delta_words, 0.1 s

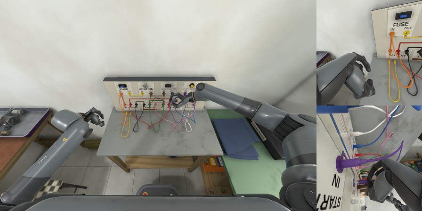R 79 503 513, -84 1 55, -27 86 -43, 0, tips 16 37 107, 25 54 109, 6 45 66, -13 41 59. L -327 531 344, 37 92 12, 56 -12 -82, 11, tips 17 -27 108, 26 -66 109, 6 -44 75, -13 -40 66. Base. Head 0 49. Camera 698, 0 75 66, 100 0 0

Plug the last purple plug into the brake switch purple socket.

R right 8 away 1 cw 1t502504498i500495498m500500500r500501499 L right 0 open 1t500500500i500500500m500500500r500500499 B500500500 E501500
